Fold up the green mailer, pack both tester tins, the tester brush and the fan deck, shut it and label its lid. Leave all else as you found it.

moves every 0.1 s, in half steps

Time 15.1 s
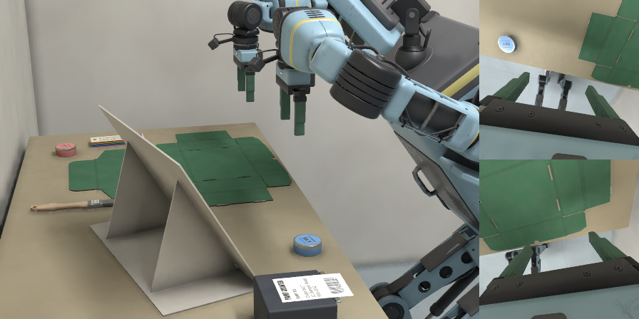C519 R504629752500600499483501598110e570576793 L528616639500600500482500598110e553575568

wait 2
R500502500 L500502500
Re500492500 Le499496498
Re498488501 Le499490498
Re498484501 Le501488497
Re498484501 Le499490498
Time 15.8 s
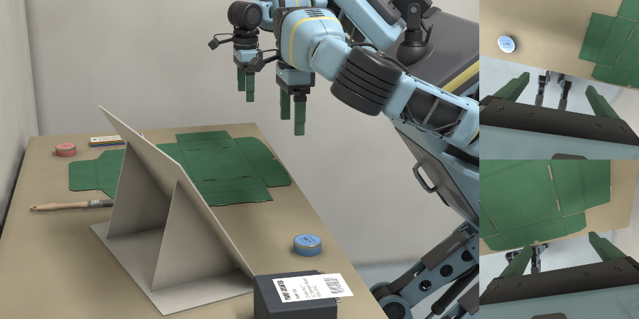C519 R504629752500600499483501598110e570573793 L528616639500600500482500598110e553574568

Re498480501 Le501486497
R500502500e498478501 Le501484497
Re496476501 L500502500e501482497
Re496474501 Le501480497
Re496470499 Le499480498
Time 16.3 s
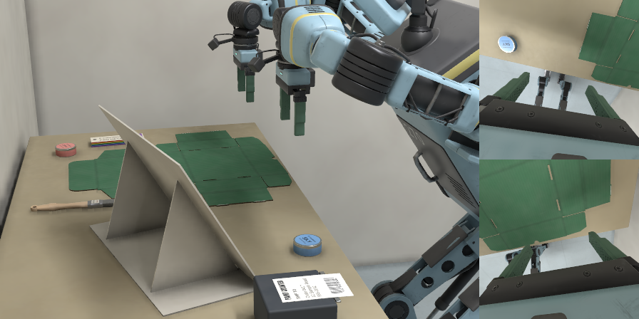C519 R504629752500600499483501598110e569567793 L528616639500600500482500598110e553569567

Re496470499 Le499480498
Re494470500 Le499478498
R498502501e493468498 L500502500e499478498
Re493466498 Le499478498
Re492466496 Le500476500
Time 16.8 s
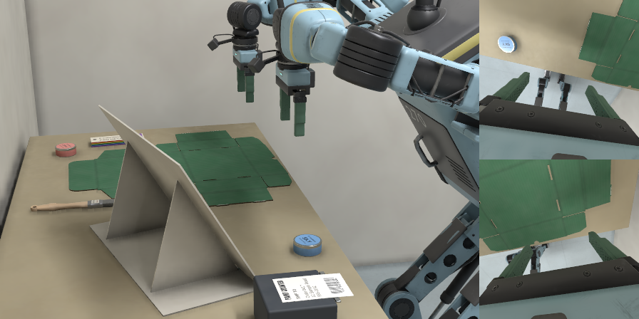C519 R504629752501600499483501598110e568559793 L528616639500600500482500598110e553564567

Re492466496 Le502476499
Re492466496 Le500478500
Re490464495 Le501476502
Re489462493 Le503472501
Re489464493 Le503474503
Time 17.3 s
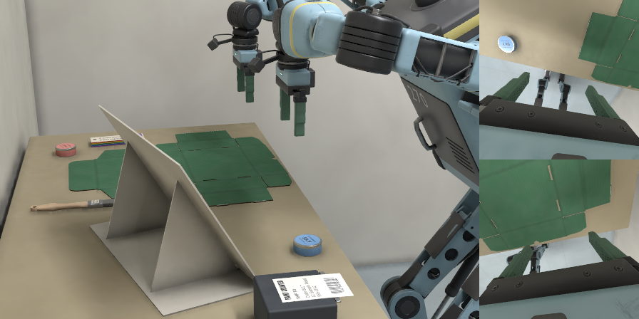C519 R504629752500600499483501598110e565549792 L528616639500600500482500598110e554557567

R500500500e489464493 Le503476503
Re489462491 Le506472504
Re489466491 Le506474504
R500500500e491474492 Le505482503
R499498498e494480494 L500498500e503486503
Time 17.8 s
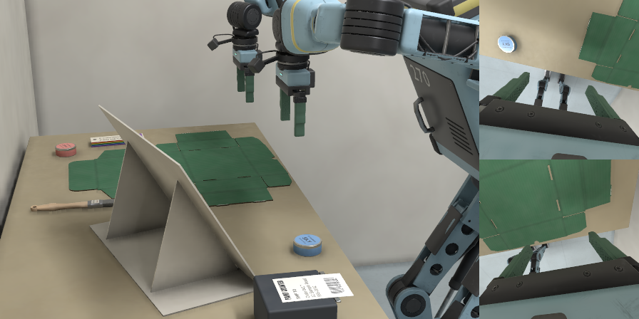C519 R504629752500600499483501599110e562540789 L528616639500600500482500598110e555550568

Re496484495 Le503488503
R500496500e497486497 Le503488503
R500496500e499490498 L500496500
Re499494498
hold
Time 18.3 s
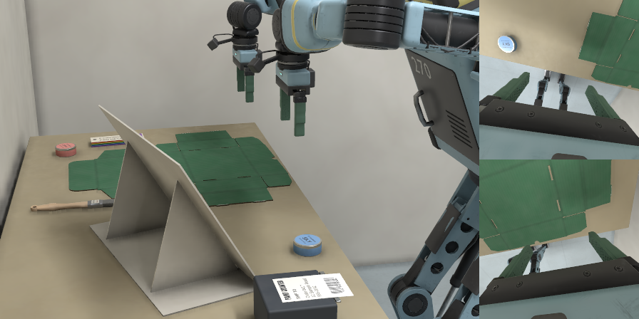C519 R504629752500600499483501599110e561537788 L528616639500600500482500598110e555549568

hold
L500498500
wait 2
B500499500
B500496500
B501492500
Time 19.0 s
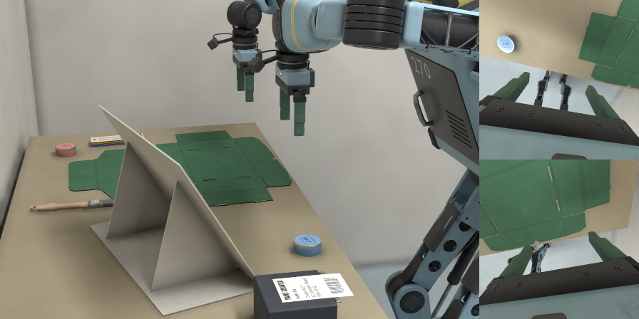C519 R504629753500600499483501599110e561537789 L528616639500600500482500598110e555548569

B501488501
B502484501
B502481501
B502477501
B502474501
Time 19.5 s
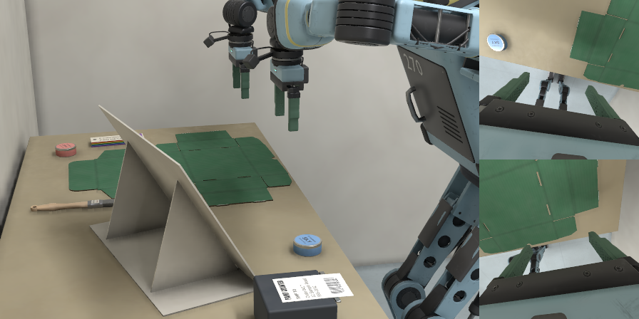C519 R501629762500600499482501598110e559537797 L525616649500600500482500598110e553548577

B503472501
B503470501
B503467502
B503465502
B503463502
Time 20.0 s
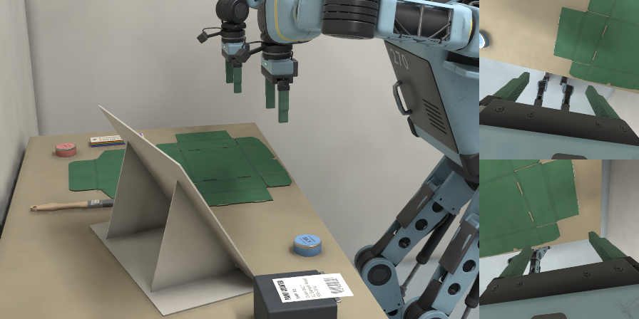C519 R496629778500600499482501598110e553537813 L520616665500600500481500598110e549548593

B503462501
B504461501
B504461502
B504461502
R500500500 B504461502
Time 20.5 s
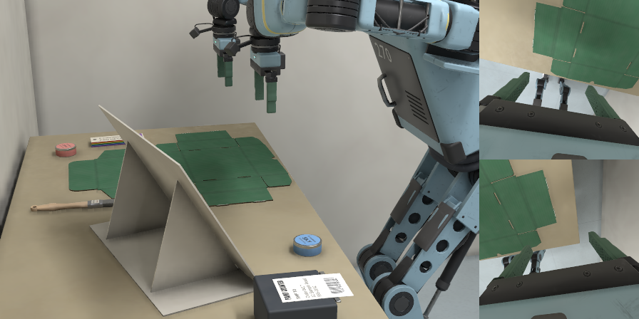C519 R489629798500600499481501598110e547537833 L515616685500600500481500598110e544548613

B503462502
B503463502
B503465501
B503467501
B503469501
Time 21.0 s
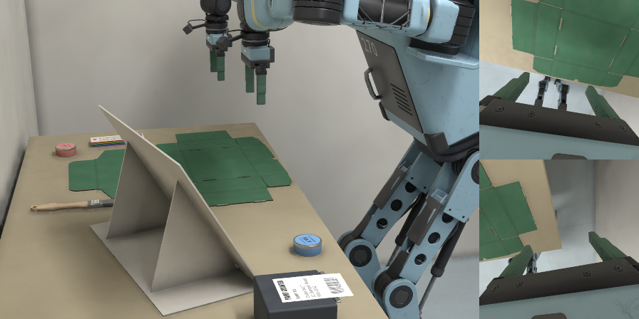C519 R483629815500600499481501598110e541537851 L509616703500600500480500598110e539548631

B503471502
B503474501
B502477501
B502480501
B501483501
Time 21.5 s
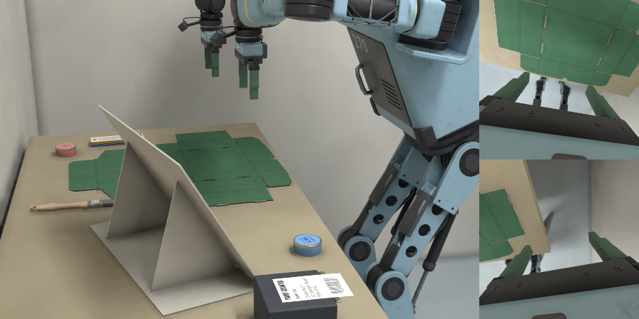C519 R480629826500600499480501598110e536537864 L506616714500600500480500598110e536548644

B501487500
B501491500
B501495500
hold
hold
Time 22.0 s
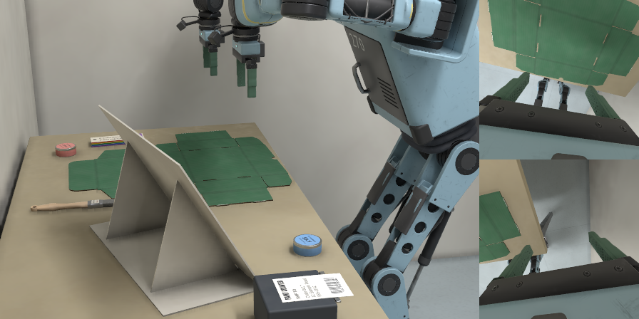C519 R478629830500600499480501598110e535537868 L505616718500600500479500598110e534548648

hold
hold
hold
E506501
E527506
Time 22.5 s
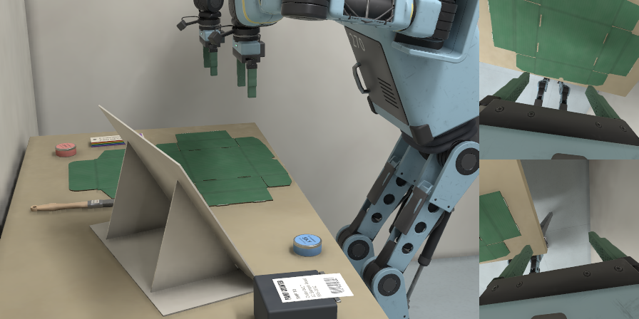C519 R478629830500600499480501598110e535537868 L505616718500600500480500598110e534548648

E557514
E585521
E596524
E586521
E556514
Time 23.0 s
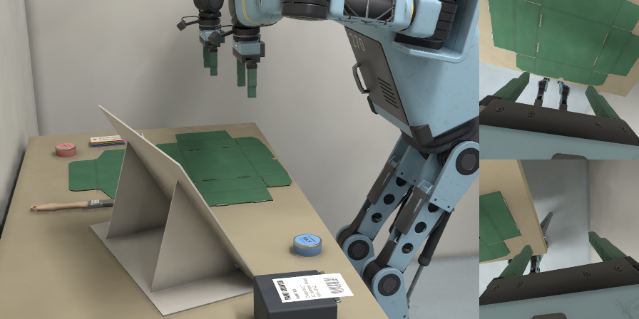C519 R478629830500600499480501598110e535537868 L505616718500600500479500598110e534548648

hold
hold
hold
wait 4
L502500502
L503500505502496498500
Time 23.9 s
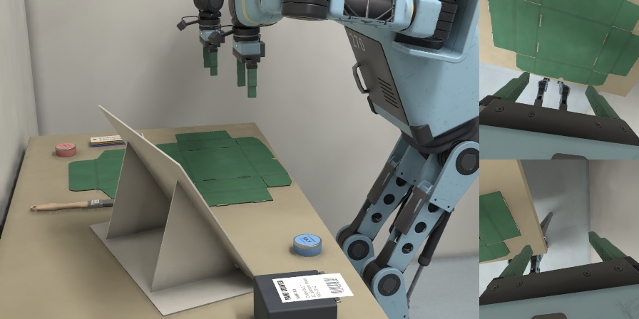C519 R478629830500600499480501598110e535537868 L505616718500600500479500598110e534548648

L506502509507492495500
L509502516512488492500e501504496
L514502523515484489500e500502498
L517498528517480487500e500502498
L518496532520474484500e501506496
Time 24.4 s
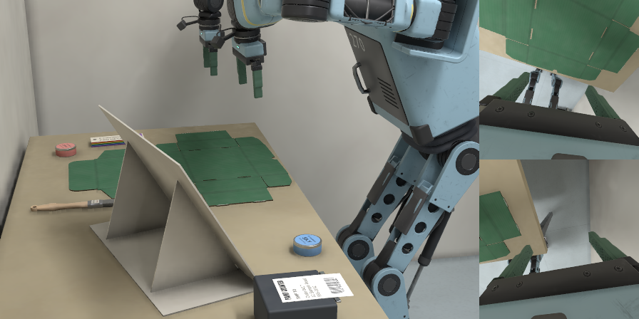C519 R478629830500600499480501598110e535537868 L508616723507599511467492594110e534549647

L519494539522470480500e501506496
L517490544525466477500e501506496
L519486549528460473500e501508494
L516480552529456469500e502512492
L509472555531452466500e502512492
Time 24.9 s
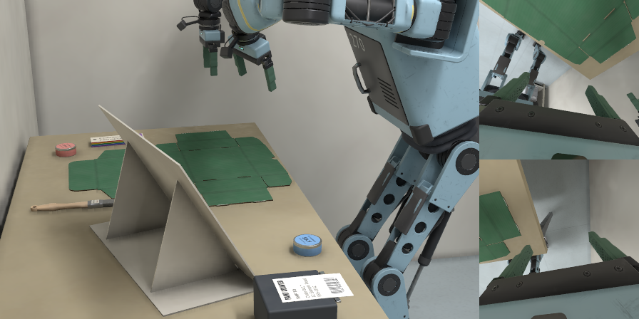C519 R478629830500600499480501598110e535537868 L512613733520591535438483577110e535551646

L503464556532448462500e504508489
L495458556532444455500e504510489
L485452556532440451500e502514492
L473446552534436446500e505514487
L459442543534434442500e505516487
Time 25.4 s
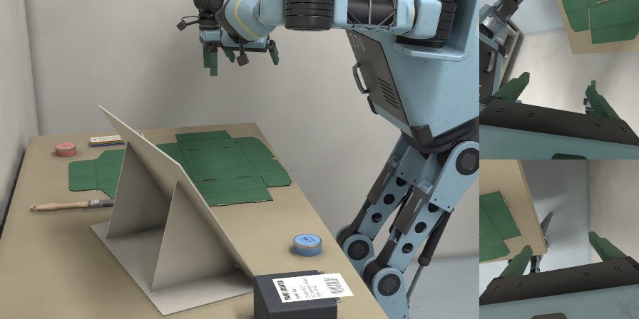C519 R478629830500600499480501598110e535537868 L510601750523563574404504526110e535554643

L446438536534432435500e505516487
L434442525534432431500e504518489
L418444512535430428500e504516489
L407450497536430424500e507516485
L401466484537430420500e504518489
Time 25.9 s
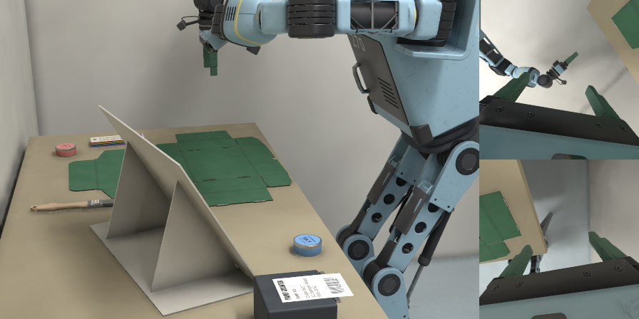C519 R478629830500600499480501598110e535537868 L491586755496528596427564478110e537558640

L392474470537428418500
L391490453538430416500
L392506439540430414500
L399524426540430412500
L409540418542430415500
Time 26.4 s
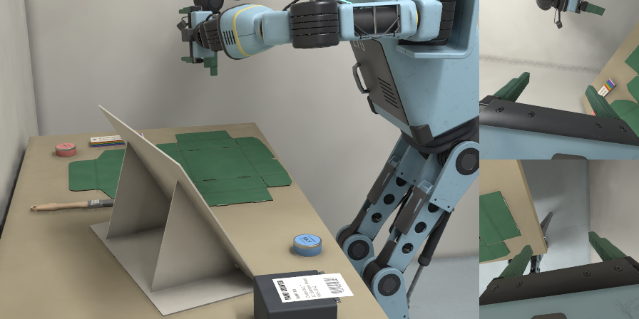C519 R478629830500600499480501598110e535537868 L464584743454516587503599483110e538561637

L420554412542430415500
L432570404542430415500e506516491
L441580400539428418500e503518495
L450592394534426421500e500522498
L460594394529426426500
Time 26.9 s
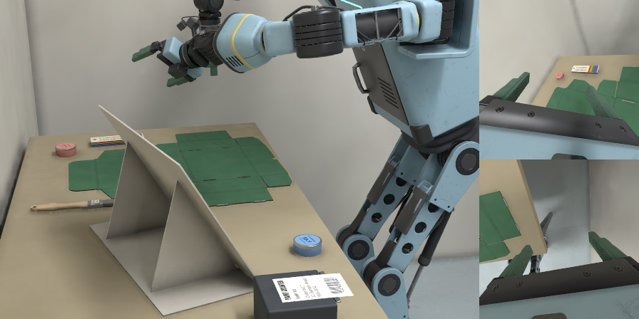C519 R478629830500600499480501598110e535537868 L444604715425542551566557549110e539566635

L473590401521428435500
L487586412514434442500
L500580420511438445500e490522518
L510570429510444449500e490522518
L523568437508448451500e490520518
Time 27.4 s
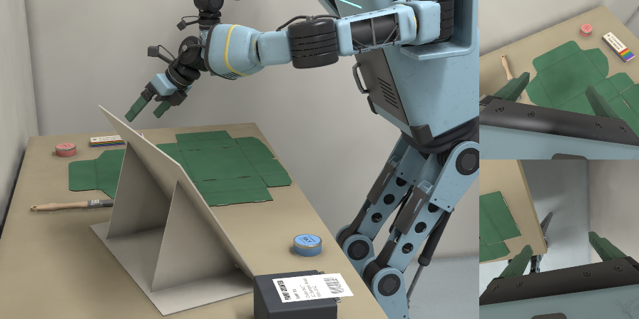C519 R478629830500600499480501598110e535537868 L441626692438576517542514590110e537572639

L531560449507452455500e490518518
L539554457505456456500e492516517
L542546466506462458500
L544542474506466462500
L543534480505468464500
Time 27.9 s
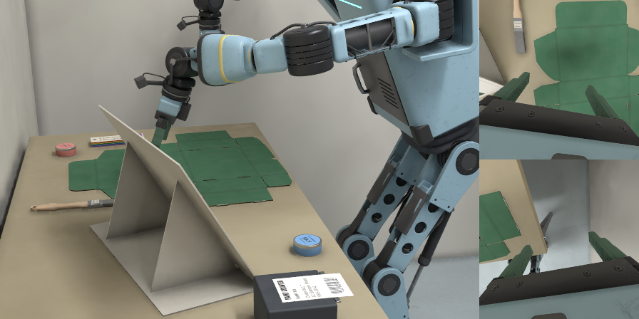C519 R478629830500600499480501598110e535537868 L450639682466594505510499600110e535576643

L542526486504472468500
L539522490504476472500
L534516493503480474500
L529512496502484478500
L525508497501488484500
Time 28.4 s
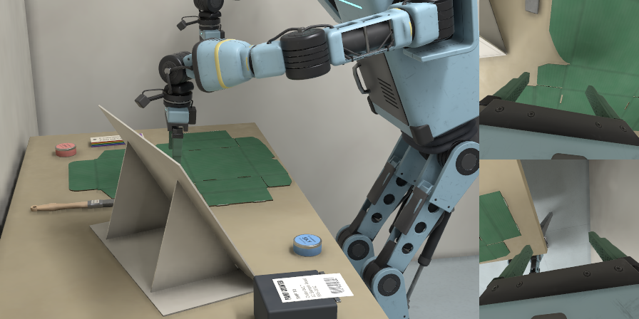C519 R478629830500600499480501598110e535537868 L461646679493600503484496599110e534578646

L519506498500492488500
L511504498502494492500
L506502501501498496500
hold
hold
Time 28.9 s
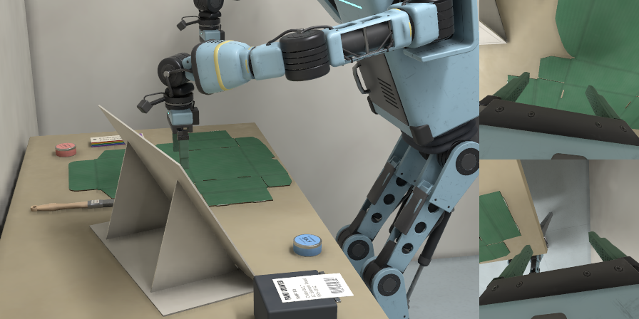C519 R478629830500600499480501598110e535537868 L464647678499600504480496598110e534579647

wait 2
R500500502
R501498506500504500500
R502496513500506502500
R502494519498508502500
R503494523498510502500 L500500500
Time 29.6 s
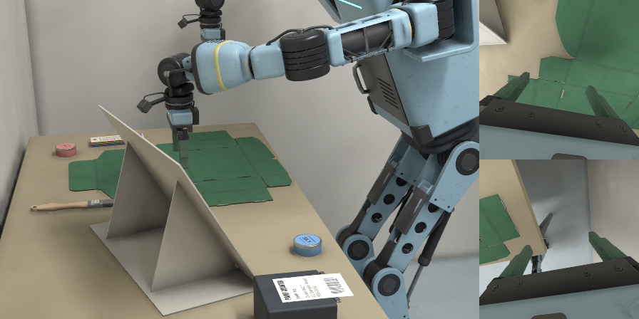C519 R479628833500600498485502599110e537538870 L464647678499600504480496598110e534579647

R503494525498514502500
R505494527498516502500e522500515
R508494530496518501500
R510496533496518501500
R512500533494520501500 L500502500
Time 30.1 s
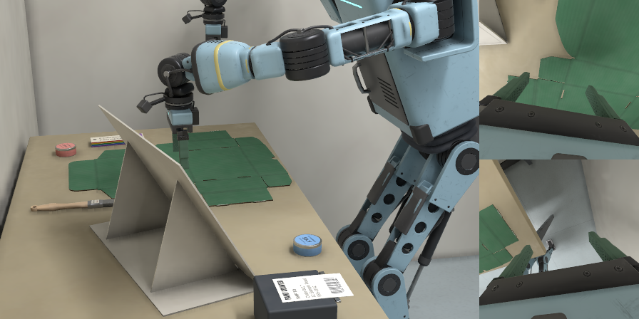C519 R481627841498600495501505600110e544540875 L464647678499600504480496598110e534579647

R512500531492522500500
R512502529492524498500e532522523
R515508526490524498500e531524520
R514512519488522498500e534534523
R516516511486522497500
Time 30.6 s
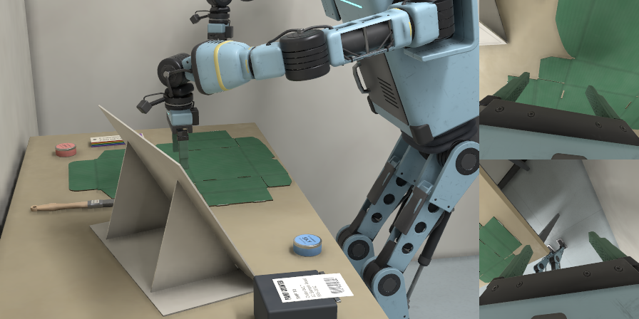C519 R484628848497599486522515596110e553548882 L464647678499600504480496598110e534579647

R516518503484522497500
R514522493484520497500e527558518
R512524482483520494500e520562512 Le500506498
R510526471481518494500e510564510
R506528460479514494500e503568505
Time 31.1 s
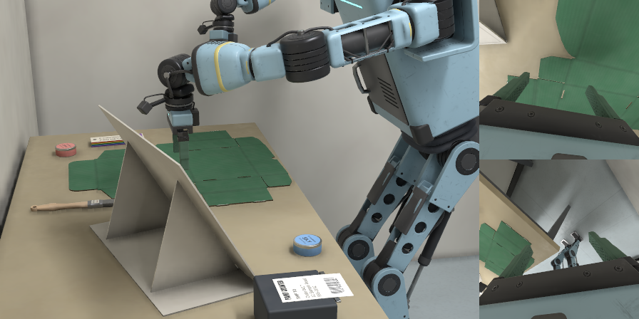C519 R487634843497595470540529587110e559563886 L464647678499600504480496598110e534579647

R500524449479512494500e498570498
R501528437480508490500e487572491
R493518423479506492500e478564485
R489510414481502492500e468566477
R492516407484498491500e463566472
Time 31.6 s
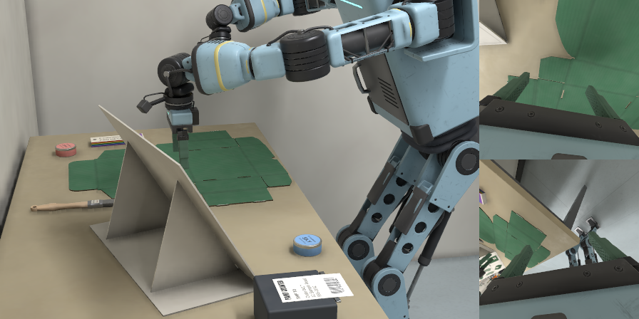C519 R486640824503588453547540579110e555581883 L464647678499600504480496598110e534579647

R489504404485492493500e455554468
R489500402487488495500e450546463
R492498400491486496500e445540458
R493488396495484497500e440530453
R494484397496482497500e435522450
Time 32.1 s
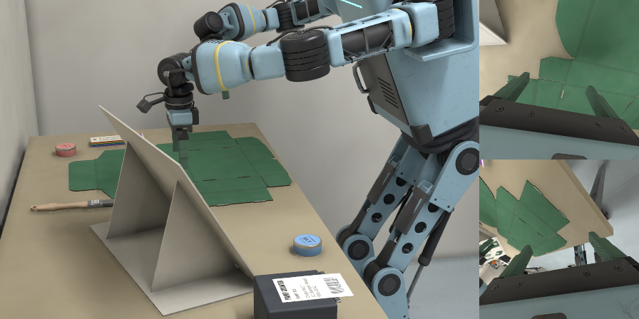C519 R484639797514583447539545580110e541593872 L464647678499600504480496598110e534579647

R496478399500482500500e435512448
R499474404502480500500e436504444
R501470406504480503500e434494442
R501470413507480504500e436486442
R504470419509480506500e441480441
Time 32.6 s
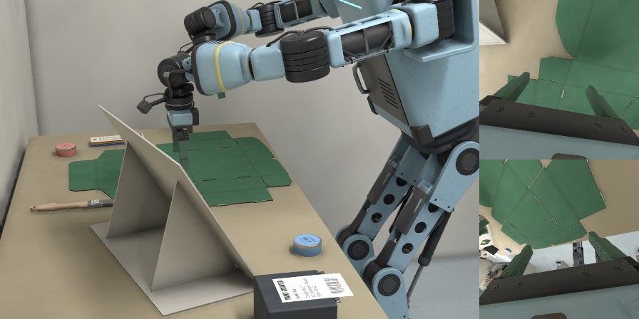C519 R484632774521585452525542587110e523594857 L464647678499600504480496598110e534579647

R505468427511480508500e445472442
R506472438514480509500e450466443
R504478450518478512500e454462446
R501478457518480514500e459458449
R501482465520482514500e465460452
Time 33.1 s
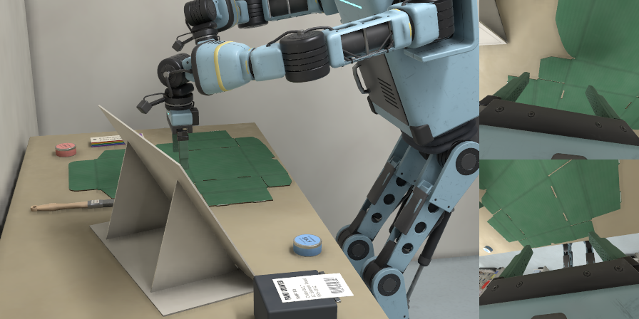C519 R485625757520594471502529596110e510584842 L464647678499600504480496598110e534579647

R498480471519484516500e470456455
R497482477517484516500e476458458
R496484481518486514500e479460461
R495484485518488514500e483462464
R495484487516490513500e486464469
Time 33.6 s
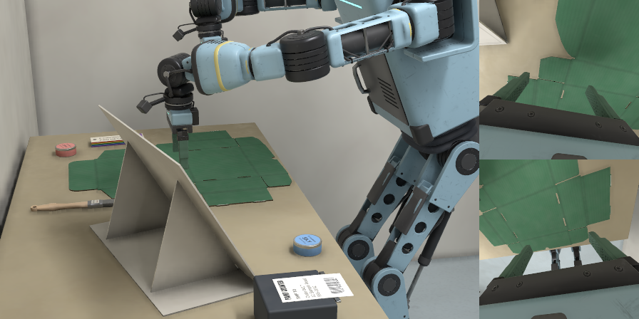C519 R484621752510599488487513598110e504573831 L464647678499600504480496598110e534579647

R496484491512492511500e489466473
R495488493511494508500e492472478
R495490495511496508500e494476480
R495492495509496508500e497480485
R498494498505496505500
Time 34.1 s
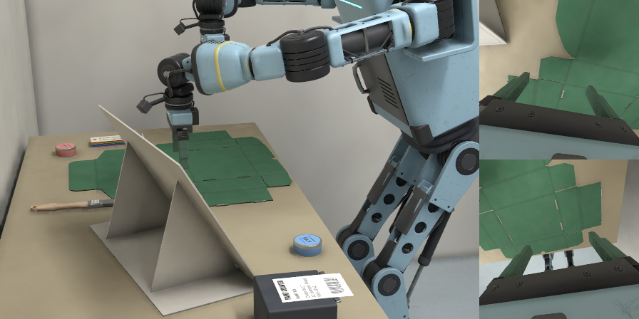C519 R483618750501600499480501598110e502566826 L464647678499600504480496598110e534579647

R498494498504498503500
hold
hold
hold
R498514491500500502500 L502498500
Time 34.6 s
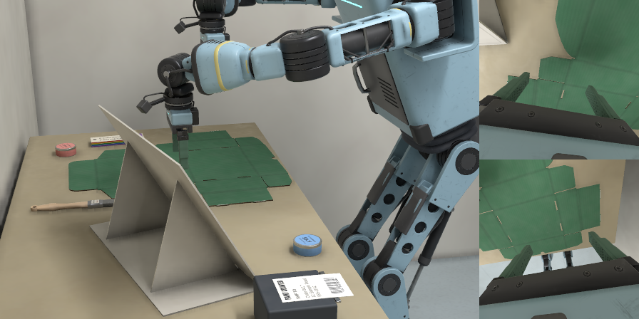C519 R483617750500600500480500598110e502565825 L464647678499600504480496598110e534579647

R496534481499500504500 L504498499
R491564465499500506500 L506502499
R487584454498500508493 L510504500
R488600451499500506500e495544452 L512510500
R489604453499500506494e499546453 L512514500
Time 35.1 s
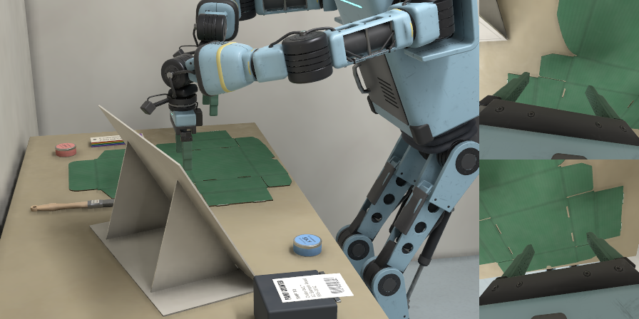C519 R481635740496600499480500598103e501574816 L466647678499600504480496598110e535579645

R489606455498500508500e503552454 L514520501
R488604459496500507500e507554455 L512522500
R491596472e509550465 L512526500
R495580485499500504500e509542475 L510522500
R497556493e509528487 L508518502
